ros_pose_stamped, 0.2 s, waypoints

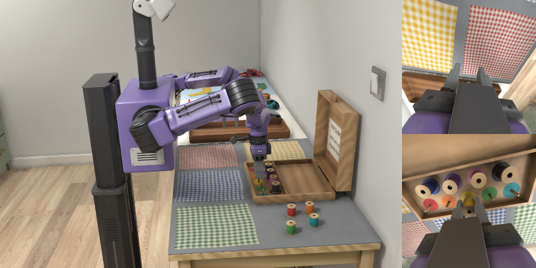R 426 20 49, 0 0 -100, 0 -100 0, 27. L 348 339 140, 0 0 -100, -100 1 0, 42. Base. Camera 230 -1493 762, -1 94 -34, 100 -1 -5
right_pose: {position: {x: 0.4256, y: 0.0195, z: 0.0486}, orientation: {x: 1.000, y: -0.001, z: 0.002, w: 0.002}}
right_gripper: {position: 0.0273}
left_pose: {position: {x: 0.3478, y: 0.3391, z: 0.1397}, orientation: {x: -0.704, y: 0.710, z: -0.001, w: 0.002}}
left_gripper: {position: 0.0420}
base: {forward: 0.0000, left: 0.0000, turn_left: 0.000}

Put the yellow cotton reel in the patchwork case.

right_pose: {position: {x: 0.4257, y: 0.0196, z: 0.0405}, orientation: {x: 1.000, y: -0.001, z: 0.002, w: 0.001}}
right_gripper: {position: 0.0214}
base: {forward: -0.0002, left: 0.0000, turn_left: -0.001}
